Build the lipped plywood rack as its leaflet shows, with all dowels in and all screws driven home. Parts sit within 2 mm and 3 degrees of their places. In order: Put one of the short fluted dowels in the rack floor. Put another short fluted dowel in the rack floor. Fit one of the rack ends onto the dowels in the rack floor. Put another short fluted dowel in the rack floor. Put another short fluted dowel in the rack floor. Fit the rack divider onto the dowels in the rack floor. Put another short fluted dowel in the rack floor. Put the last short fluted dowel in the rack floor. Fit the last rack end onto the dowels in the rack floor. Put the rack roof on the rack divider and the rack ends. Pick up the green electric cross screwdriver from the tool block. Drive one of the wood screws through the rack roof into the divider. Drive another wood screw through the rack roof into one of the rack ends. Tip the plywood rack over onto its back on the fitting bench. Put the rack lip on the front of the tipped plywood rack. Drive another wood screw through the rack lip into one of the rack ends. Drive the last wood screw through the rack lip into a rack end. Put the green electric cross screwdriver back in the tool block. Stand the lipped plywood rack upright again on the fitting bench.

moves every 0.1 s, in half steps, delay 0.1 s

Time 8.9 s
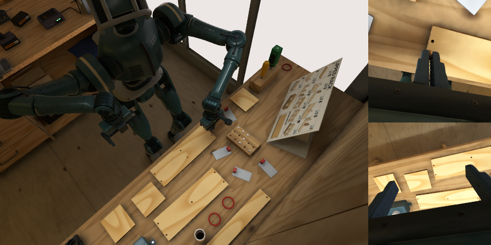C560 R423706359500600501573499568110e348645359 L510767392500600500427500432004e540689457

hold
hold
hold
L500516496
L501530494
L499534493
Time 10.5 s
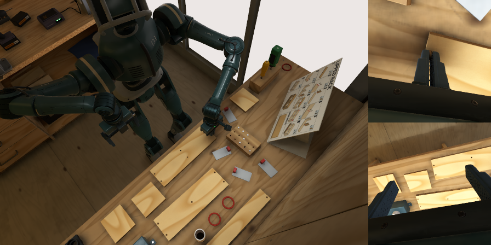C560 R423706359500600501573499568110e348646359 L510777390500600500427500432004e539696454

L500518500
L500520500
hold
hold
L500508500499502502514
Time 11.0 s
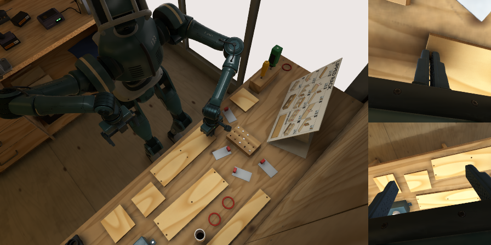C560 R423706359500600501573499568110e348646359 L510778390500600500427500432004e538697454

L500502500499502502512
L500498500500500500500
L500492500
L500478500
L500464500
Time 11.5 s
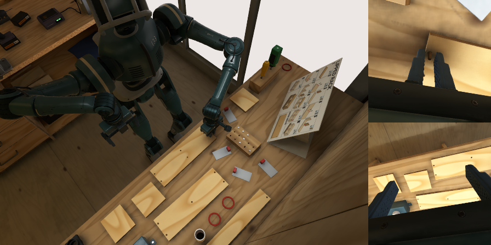C560 R423706359500600501573499568110e348646359 L510777390500600500427500432016e538697454

L500460500
L500464500
L500478500
hold
hold
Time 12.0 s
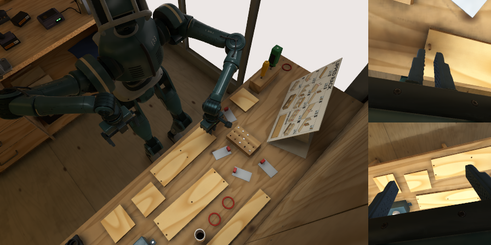C560 R423706359500600501573499568110e348646359 L510769390500600500427500432016e540692456

hold
L513496495500494500500
L528492490500486500500
L547488485500476500500
L561484480500468500500
L574480475500460500500
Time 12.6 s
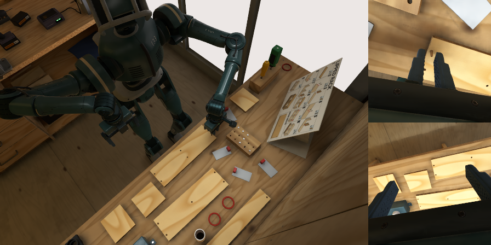C560 R423706359500600501573499568110e348646359 L518767388500600500436500423016e540691456

L581478473500458500500
L576480476500462500500
L561484480500468500500
L543488486500476500500
L528492490498486499500
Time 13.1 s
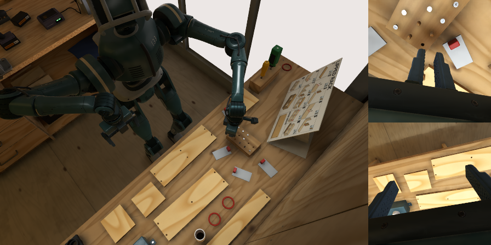C560 R423706359500600501573499568110e348646359 L535763382500600501464501407016e539691454

L513496495498494499500
hold
hold
hold
hold
L502522501
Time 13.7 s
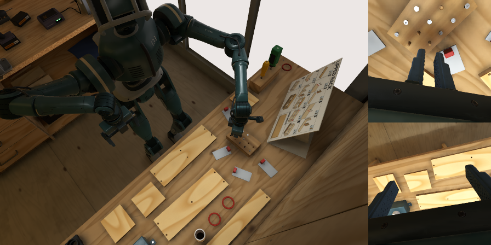C560 R423706359500600501573499568110e348646359 L539762380500600500470500405016e539690454

L502542501
L500552500
L501550498
L500542500
L500530500
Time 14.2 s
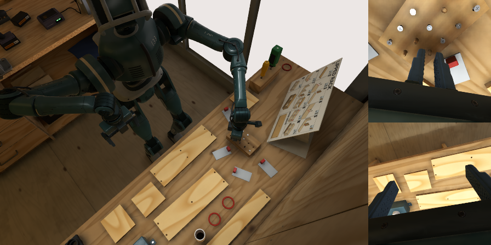C560 R423706359500600501573499568110e348646359 L539773380499600500470500405016e537696452

L500516500
hold
hold
L500500500500500500484
hold
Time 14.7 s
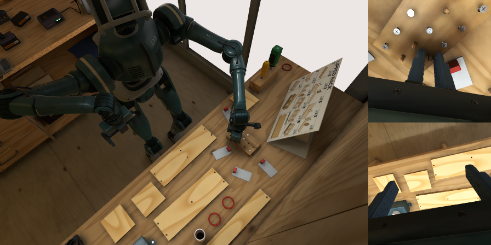C560 R423706359500600501573499568110e348646359 L539776380500600500470500405013e537698452

hold
hold
hold
hold
L500482500
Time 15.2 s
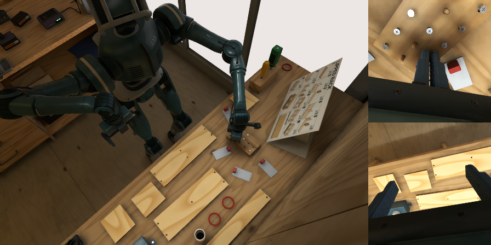C560 R423706359500600501573499568110e348646359 L539776380500600500470500405004e537698452

L497466501
L485460509501506498500e511470511
L466468518501514498500e514470519
L437478530500524500500
L415490542502534501500
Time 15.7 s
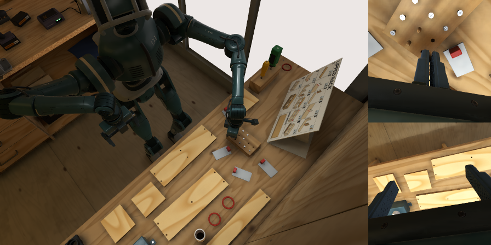C560 R423706359500600501573499568110e348645359 L534768383501600500463500407004e539692454

L401496549502540501500
L399500548500540500500
L409502546500536500500
L423502539502532501500
L444502529502524501500
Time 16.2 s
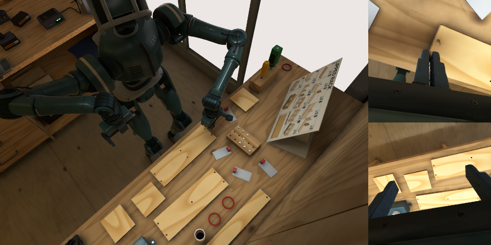C560 R423706359500600501573499568110e348646359 L507767397501600499432500427004e542690459

L463502517502514501500
L481500509502506501500
hold
L500500500
hold
L501504498
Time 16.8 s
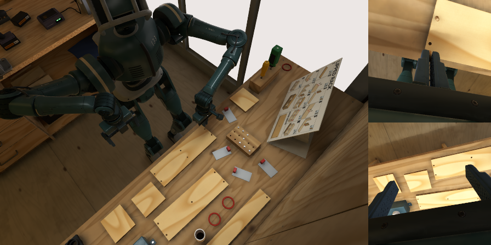C560 R423706359500600501573499568110e348646359 L502767399501600500427501432004e541690459

L501516498
L501528498499502502500
L501534498
L500532500
L500526500498500499500
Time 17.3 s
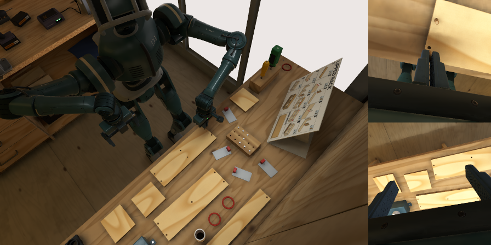C560 R423706359500600501573499568110e348646359 L502772399500600500426500432004e541693458

L500518500
L502514501
L503512499
L501510498
hold
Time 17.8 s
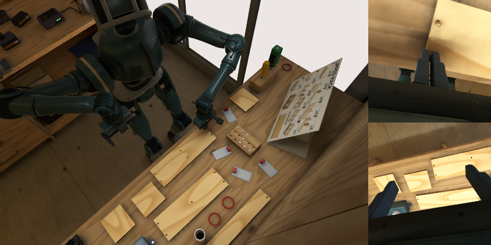C560 R423706359500600501573499568110e348646359 L502777399500600500426499432004e540696458

hold
hold
L501506498
L501510498
L501516498
L501518498
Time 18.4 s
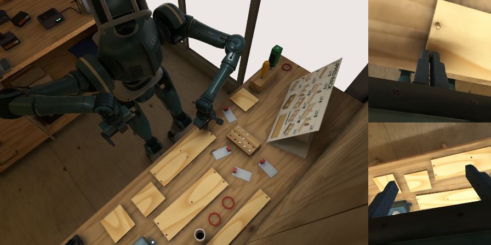C560 R423706359500600501573499568110e348646359 L502778399500600500426500432004e540697458

hold
L500514500
hold
hold
L501506498500498500514
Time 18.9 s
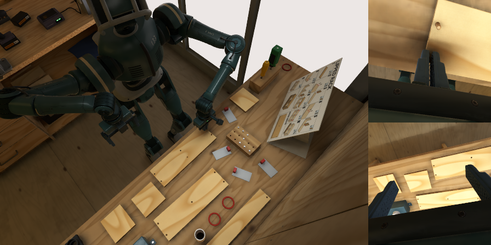C560 R423706359500600501573499568110e348646359 L502778399500600499426500432004e540697458

L501500498500498500512
L500498500500500500500
L499492502
L500478500
L501464498
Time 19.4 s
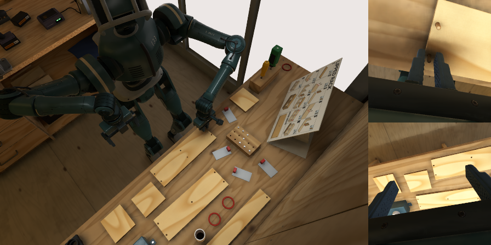C560 R423706359500600501573499568110e348646359 L502778399500600499427500432016e540697458

L500460500
L499464502
L500478500
hold
hold
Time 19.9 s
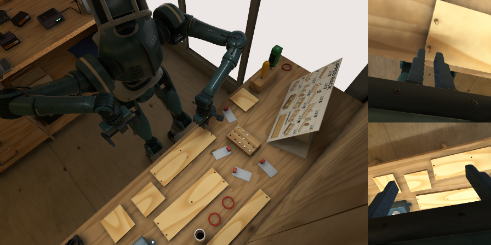C560 R423706359500600501573499568110e348646359 L502769399500600499427500432016e541692459

hold
R499500497500502500500
R499500493501506498500
R495500487500510496500
R492500479500516496500e485510505
R490500472500522496500e482510507
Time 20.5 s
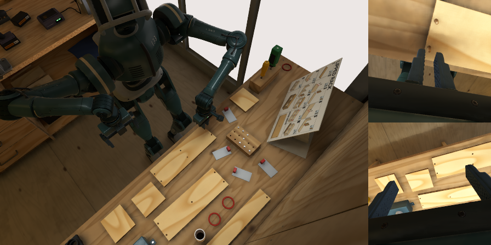C560 R422706357502600501577498564110e347647359 L502769399500600499427500432016e541692459

R488502467501526494500e477516508 Le501494498
R484504461501530492500e473522508
R479506456502534490500e469530506
R478510454505538489500e469534506
R477516451507540490500e469538506
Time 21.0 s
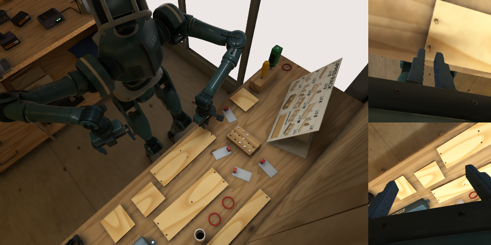C560 R418707346510600501591491540110e340652361 L502769399500600499427500432016e541691459

R475522450507542490500e472542505
R475528450509544489500e472548504
R477534451511546489500e478552500
R482542455512544492500e484556496
R487550460514542493500e490556493
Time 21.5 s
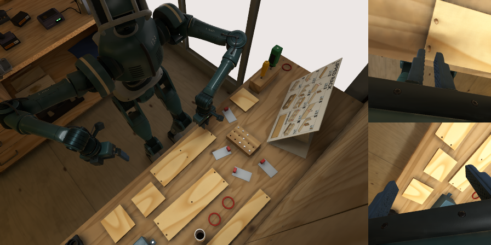C560 R412714333521598504598479499110e333665362 L502769399500600499427500432016e541691459

R494556463514540493500e496560490
R501560468515538495500e505562483
R507564473516536498500e513558479
R516568477514532502500e520556478
R524568480514530504500e527554472
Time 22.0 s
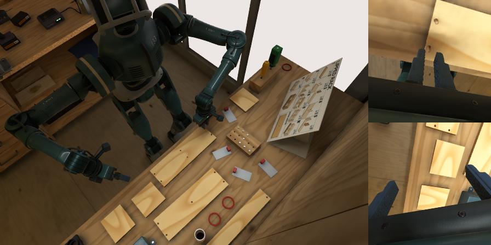C560 R413732324528596510589479459110e334684357 L502769399500600499427500432016e541691459

R530564485513526505500e534546471
R536560487510522507500e539532469
R538556488507520509500e540528471
R537550490505518513500e542522472
R536546491503516514500e547518472
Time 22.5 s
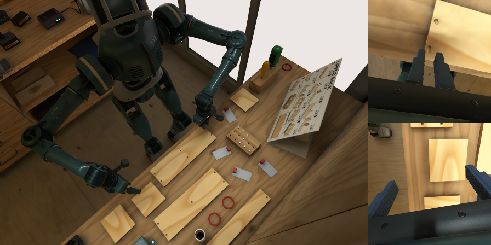C560 R423748320522596514579491440110e345694349 L502769399500600499427500432016e541691459

R535540489499514513500e546508474
R531534487496512514500e545502476
R527526483494510515500e544498478
R524520484494510515500e541494480
R520516484493508512500e538488481
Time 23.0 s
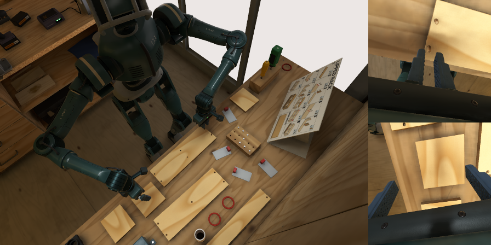C560 R430756317511599510573499432110e355695344 L502769399500600499427500432016e541691459

R516510483491508511500e532488485
R511506483491506511500e529490488
R510504487492504509500e523492492
R507504488493504506500e518488493
R504502491494504504500
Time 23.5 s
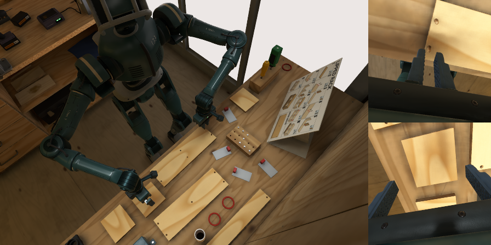C560 R434758313502600502569500428110e364692340 L502769399500600499427500432016e541691459

R503500493497502503500
hold
hold
hold
R500518500
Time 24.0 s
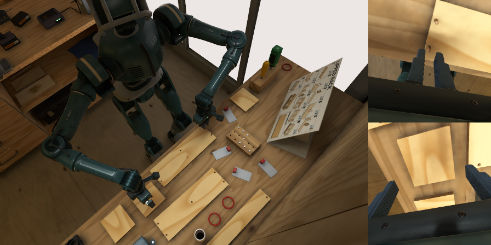C560 R435758311500600500568500427110e366691339 L502769399500600499427500432016e541691459

R500540500
R499560502
R498566499
R498558499
R500540500
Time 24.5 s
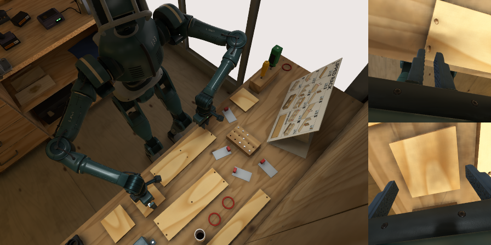C560 R434773311500600500568500427110e368696339 L502769399500600499427500432016e541691459

R499520502
hold
R500500500
hold
R500500500498500499500
R499500502495500496500
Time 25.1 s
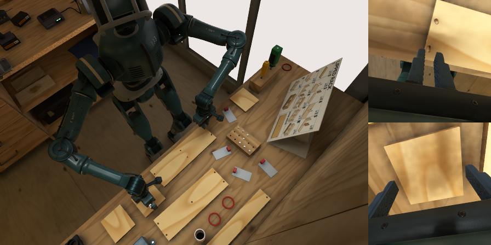C560 R434775311500600500568500427110e368697339 L502769399500600499427500432016e541691459

R497502503493500495500
R497502503493500495500
R498504504493498495500
R499510502
R500516500
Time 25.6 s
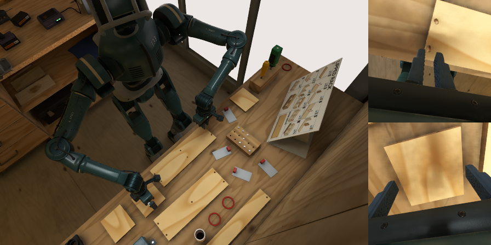C560 R434776312504600495568493427110e365697340 L502769399500600499427500432016e541691459

R501516498
R501512498
R503506499
R503502497
R504500495502502501500
